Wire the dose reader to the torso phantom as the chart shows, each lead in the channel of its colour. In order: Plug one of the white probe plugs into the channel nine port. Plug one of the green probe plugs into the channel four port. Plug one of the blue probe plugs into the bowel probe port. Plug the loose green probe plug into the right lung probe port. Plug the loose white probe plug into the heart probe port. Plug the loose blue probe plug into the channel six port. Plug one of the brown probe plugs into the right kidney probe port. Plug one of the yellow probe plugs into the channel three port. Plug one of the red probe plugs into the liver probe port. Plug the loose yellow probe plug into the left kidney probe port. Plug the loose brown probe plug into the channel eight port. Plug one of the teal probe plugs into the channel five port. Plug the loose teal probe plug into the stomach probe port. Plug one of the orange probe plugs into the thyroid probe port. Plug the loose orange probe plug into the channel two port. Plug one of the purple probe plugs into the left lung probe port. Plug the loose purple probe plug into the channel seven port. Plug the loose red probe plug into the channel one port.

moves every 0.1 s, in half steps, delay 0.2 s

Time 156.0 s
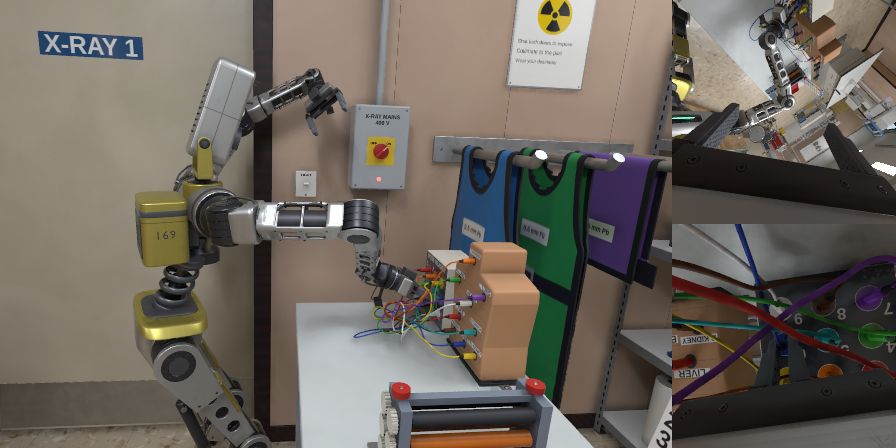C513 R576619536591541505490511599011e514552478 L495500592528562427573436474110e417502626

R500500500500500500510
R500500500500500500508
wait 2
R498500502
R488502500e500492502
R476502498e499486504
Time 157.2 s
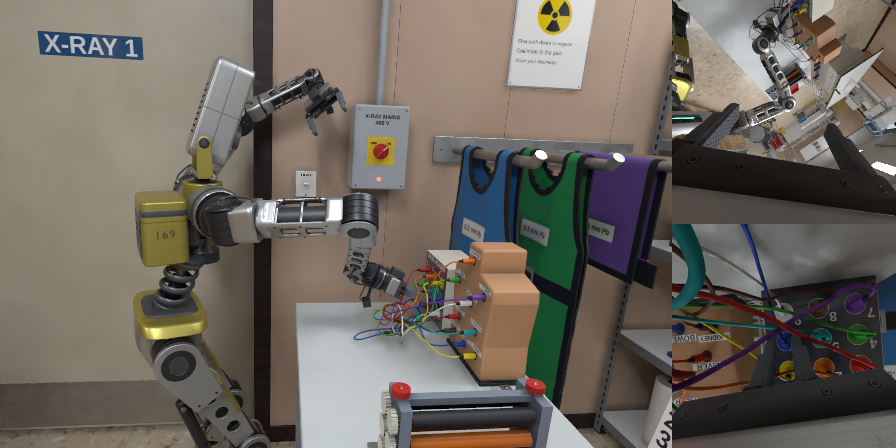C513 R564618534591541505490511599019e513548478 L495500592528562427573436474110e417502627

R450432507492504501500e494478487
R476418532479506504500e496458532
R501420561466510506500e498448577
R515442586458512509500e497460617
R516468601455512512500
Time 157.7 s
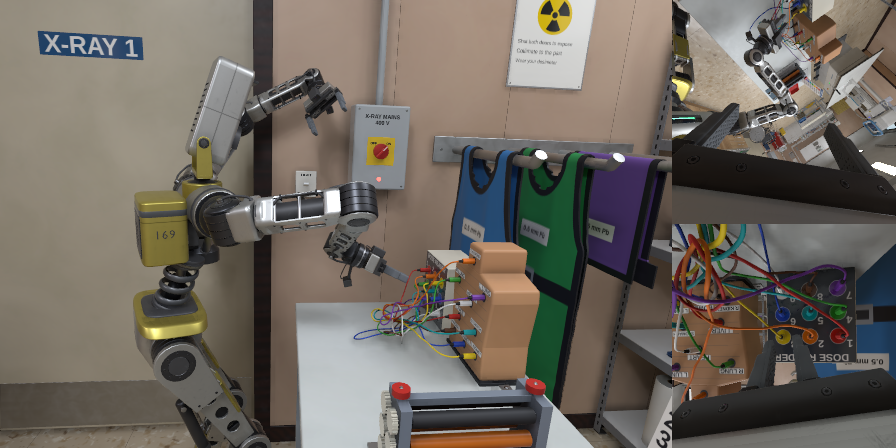C513 R554601541590543494494525597022e512539483 L495500592528562427573436474110e417502626

R514490604457512515500
R512506600461510515500
R515518584467508514500
R518526566471508513500
R522530557474506511500
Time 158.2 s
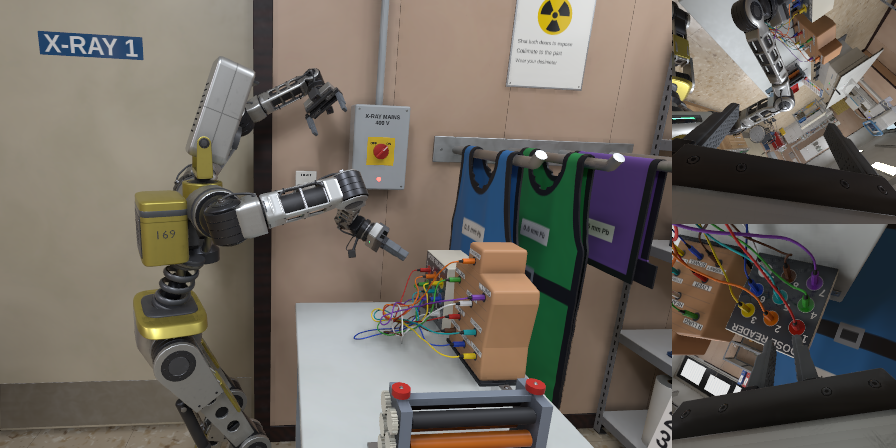C513 R558599567582546468498560580022e506543519 L495500592528562427573436474110e417502626

R530540534477504512500
R544552502479504513500
R553556479480504511500
R545550463487504506500e493564507
R534538457
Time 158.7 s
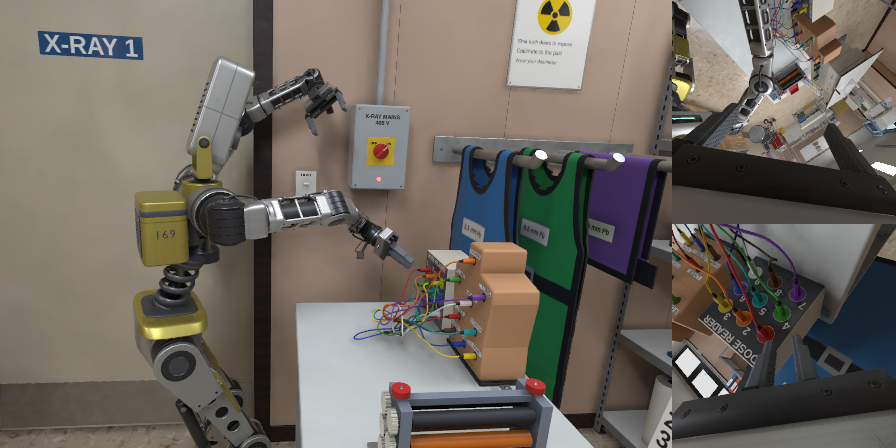C513 R567610573574548453493575565022e497561537 L495500592528562427573436474110e417502626

R522522467
hold
hold
hold
R504508489
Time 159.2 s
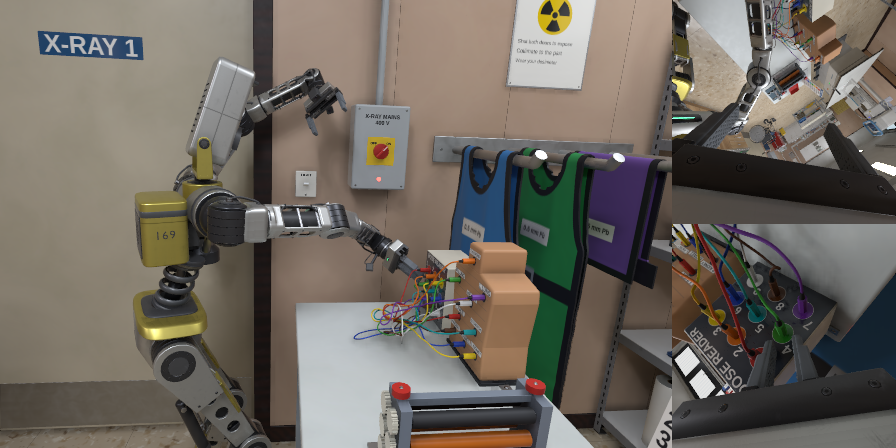C513 R571616567574547451494577564022e499565534 L495500592528562427573436474110e417502626

R506514479500498500500
R504516478
R503512484
R501508492
hold
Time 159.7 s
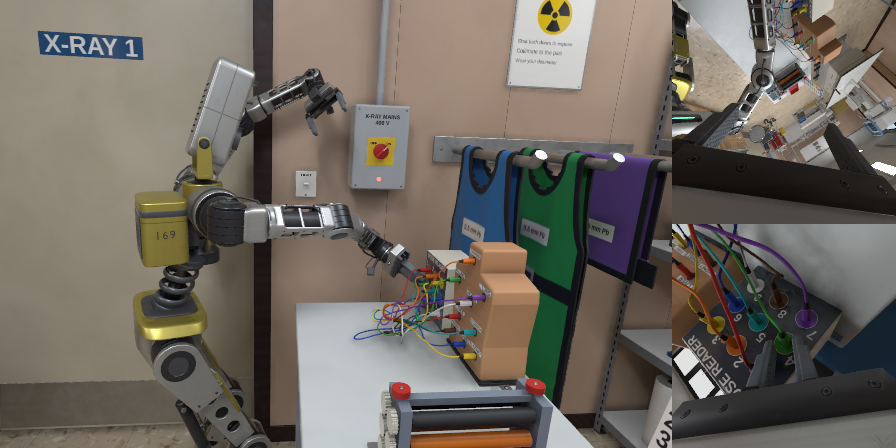C513 R572619563574547452493577564022e502565530 L495500592528562427573436474110e417502626

hold
R500500500500500500478
hold
hold
hold
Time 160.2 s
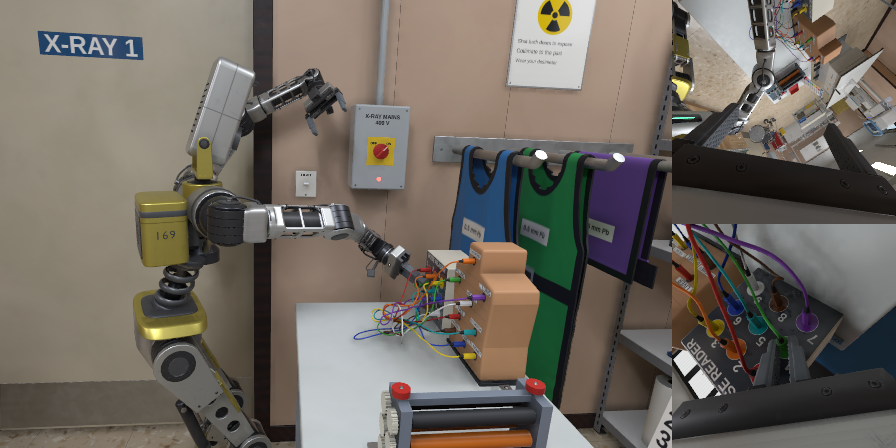C513 R572619563574547452493577564011e502565530 L495500592528562427573436474110e417502626

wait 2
R512500502
R520498504
R524498504
R526498503
R514500501
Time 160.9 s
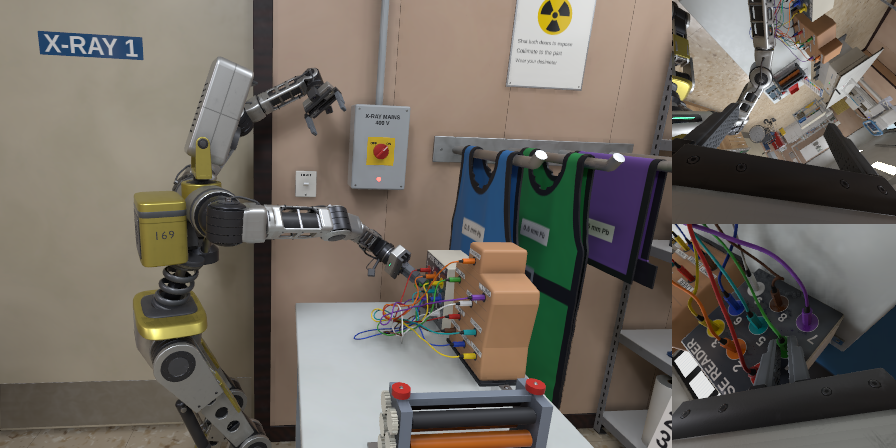C513 R572619563572547450494577564011e500567532 L494500591528562427572436474110e417502626

R502500498
R498500498
hold
hold
hold
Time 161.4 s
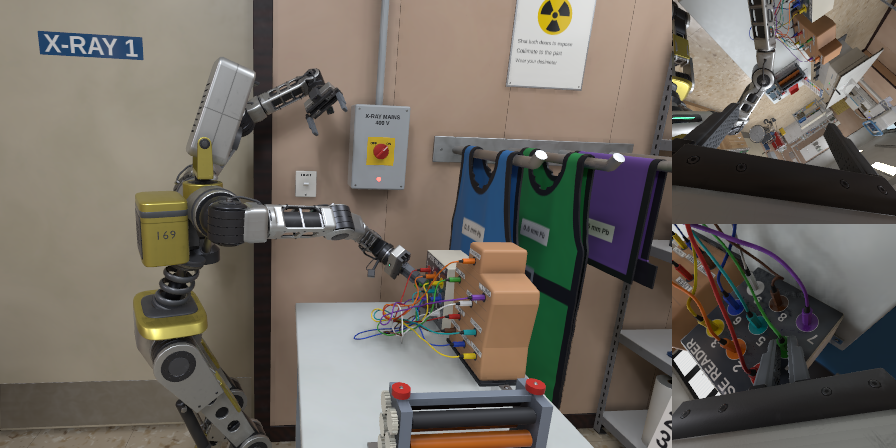C513 R572619563574547452493577564011e502565530 L495500592528562427573436474110e418503626

R500500500500500500511
hold
hold
hold
R497498504
R482490519
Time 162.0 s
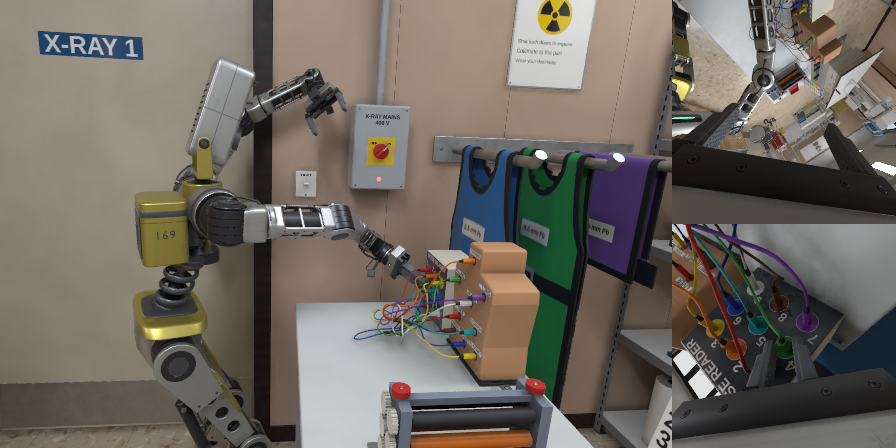C513 R572619563574547452493577564022e502565530 L495500592528562427573436474110e417502626

R461478538
R436470549
R421462553500502500523
R424444537
R439422513
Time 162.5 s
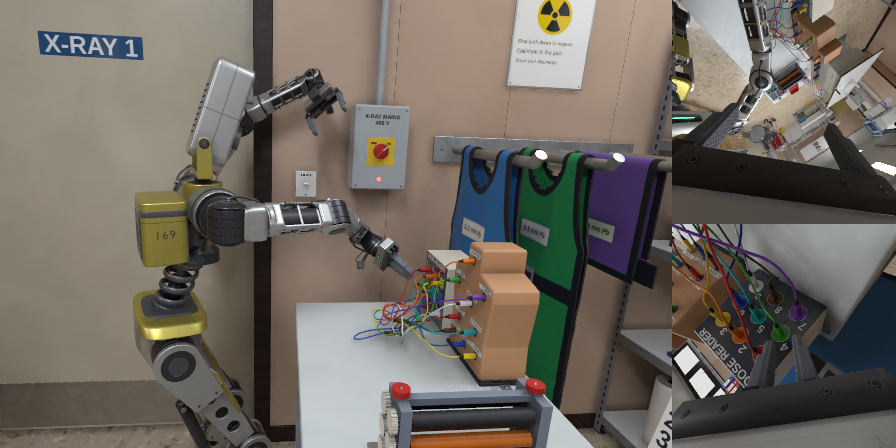C513 R560613573574547452493577564022e499561535 L495500592528562427573436474110e417502626

R467408482500500500500
R491404462
R494422468
R485448483
R489476494
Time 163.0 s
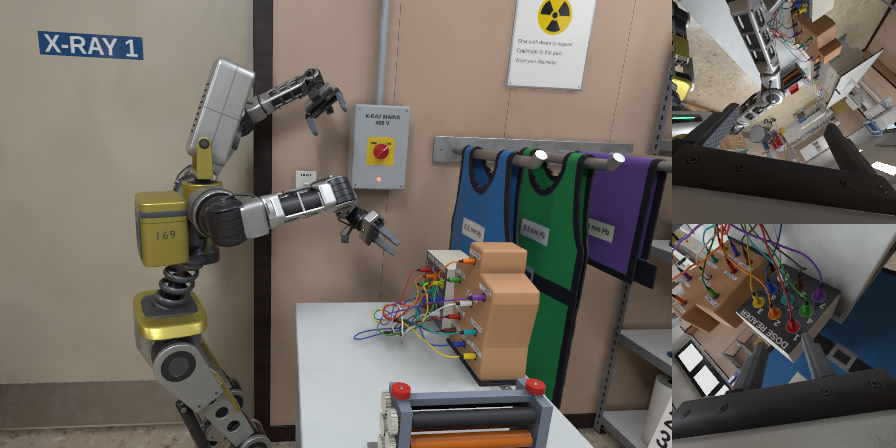C513 R550590569574547452493576564045e502543527 L495500592528562427573436474110e417502626

hold
R500500498
hold
hold
hold
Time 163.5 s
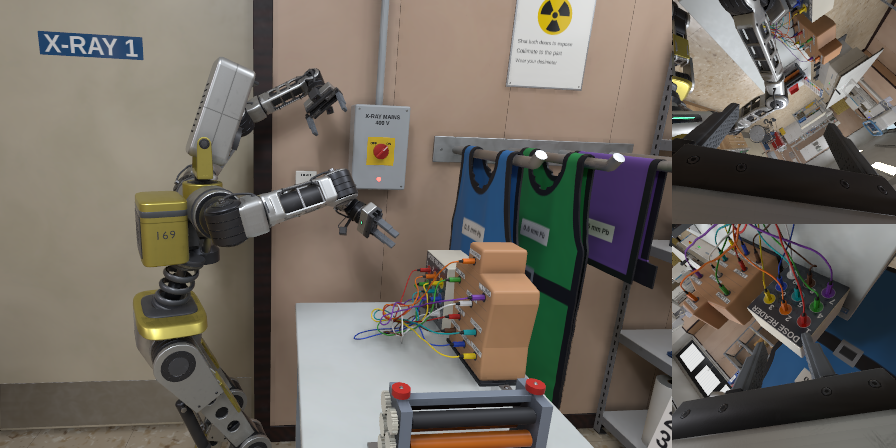C513 R549587569574547452493577564045e502541526 L495500592528562427573436474110e417502626

hold
hold
hold
hold
hold
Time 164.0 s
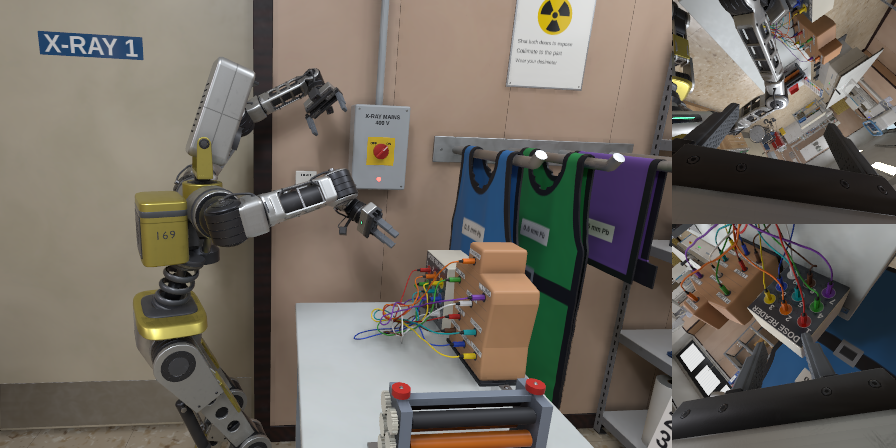C513 R549587569574547452493577564045e502541526 L495500592528562427573436474110e417502626

hold
hold
hold
hold
hold
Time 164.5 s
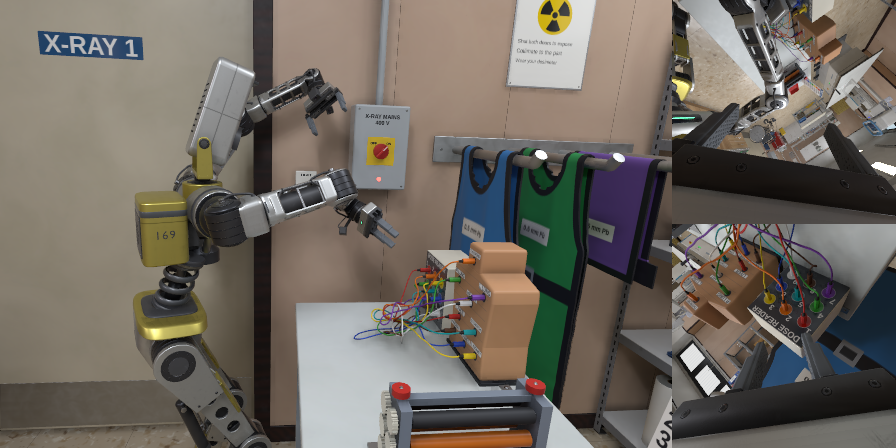C513 R549587569574547452493577564045e502541526 L495500592528562427573436474110e417502626

done
